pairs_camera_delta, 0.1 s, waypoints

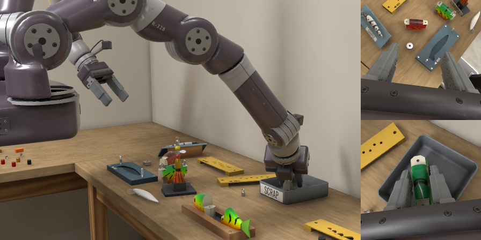R 266 143 1403, 25 56 79, 94 4 -33, 31. L -190 -64 1697, 63 74 -22, -50 18 -84, 71. Base. Camera 446, -3 -98 -18

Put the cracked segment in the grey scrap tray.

R: position x=+1 y=+0 z=+0 rotation rx=-0.1 ry=-0.7 rz=-0.1 grip=+14 | L: position x=+0 y=+0 z=+0 rotation rx=+0.2 ry=+0.9 rz=-0.3 | base forward=+0 left=+0 turn_left=+0.0
